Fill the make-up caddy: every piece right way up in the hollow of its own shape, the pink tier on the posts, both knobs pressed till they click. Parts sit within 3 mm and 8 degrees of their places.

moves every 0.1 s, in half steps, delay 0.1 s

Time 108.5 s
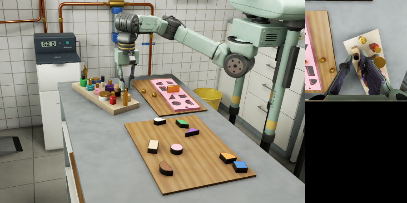C523 R485602540500600500406500465021e526560618

R546442449500520500500
R564470428500536500526
R574490418500550500500
R577498414500558500500
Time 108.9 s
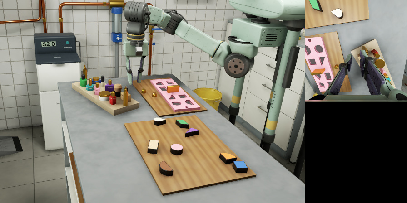C523 R497594526500600500401500488026e526552609

R577500414500560500500e488488443
R577500414498560500500e483500438
R574500416498560500500e482508434
R576500416498562500500e489494429
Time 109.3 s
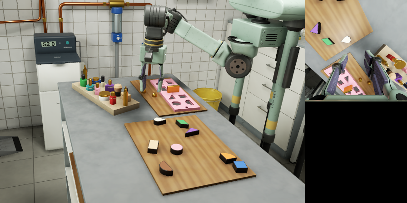C523 R513594508500600500405500531047e523550596

R577500414498562500500e492496421
R576500416500562500500e495496418
R574500416500560500500e497504414
R577500412498562500500e502502409
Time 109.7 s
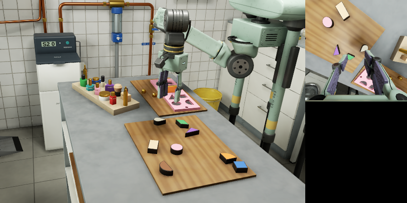C523 R529594490499600501428499569047e522549579

R576502416498562500500e505508407
R574500418498560500500e511506406
R574504416498560500500e523496409
R577508414498562500500e527502405
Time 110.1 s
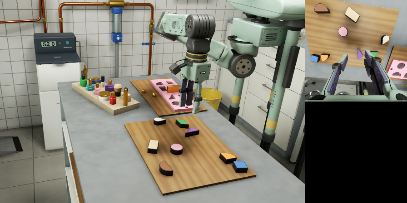C523 R545594472500600500465500594047e525550559

R576514416500560500500e529512406
R574522418500556500500e535512411
R569538421498548500500
R561550432498538502500
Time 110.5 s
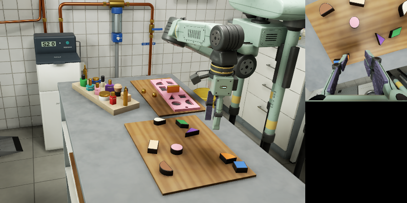C523 R561599455500600501505499600047e532552539

R544560451498522500500
R526562470498508500500
R508550487
R503532496
